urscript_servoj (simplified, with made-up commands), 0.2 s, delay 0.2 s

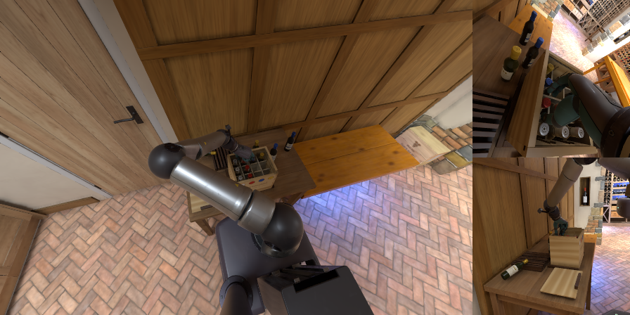R joints -48 77 -55 96 31 48 95, 494 -42 201, 0 0 -100, -25 -97 0, 46, tips 15 15 124, 24 77 125, 6 77 125, -10 41 61, -21 39 55. Torso joints 879. Base. Camera 11 137 991, 53 -15 -84, -26 -97 0
servoj([-0.8393, 1.3500, -0.9621, 1.6717, 0.5449, 0.8336, 1.6629])
rq_move(132)
set_thumb([0.015, 0.015, 0.124])
set_index([0.024, 0.077, 0.125])
set_middle([0.006, 0.077, 0.125])
set_ring([-0.010, 0.041, 0.061])
set_little([-0.021, 0.039, 0.055])
set_torso([0.879])
set_base([0.000, 0.000, 0.0000])

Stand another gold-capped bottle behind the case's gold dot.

servoj([-0.9056, 1.2397, -1.0283, 1.6856, 0.4761, 0.8660, 1.6072])
set_thumb([0.015, 0.016, 0.125])
set_index([0.024, 0.077, 0.126])
set_middle([0.006, 0.077, 0.126])
set_ring([-0.010, 0.039, 0.065])
set_little([-0.021, 0.039, 0.057])
set_base([0.000, 0.000, -0.0002])
